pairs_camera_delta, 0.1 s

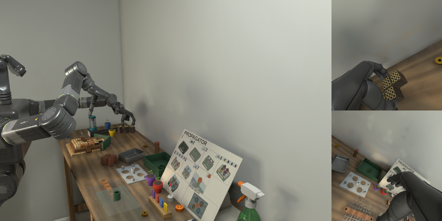R -290 9 1322, 1 97 25, 93 -10 36, 96, tips 15 -12 123, 21 106 124, 4 106 125, -13 107 122, -28 104 102. L -263 107 1999, 1 97 25, -79 16 -59, 54, tips 15 -11 125, 23 -81 125, 6 -81 125, -10 -40 58, -21 -40 53. Base. Camera 713, -1 -97 -25

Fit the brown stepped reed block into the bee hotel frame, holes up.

R: position x=+0 y=+0 z=+0 rotation rx=+0.0 ry=+0.0 rz=-0.1 thumb thumb_x=+0 thumb_y=+0 thumb_z=+0 | L: position x=-61 y=-19 z=-22 rotation rx=-0.1 ry=+2.7 rz=+0.9 grip=-15 thumb thumb_x=+0 thumb_y=-12 thumb_z=-1 index index_x=+0 index_y=+6 index_z=-1 middle middle_x=+0 middle_y=+6 middle_z=-1 ring ring_x=+0 ring_y=+0 ring_z=+0 little little_x=+0 little_y=+0 little_z=-1 | base forward=+0 left=+0 turn_left=+0.0
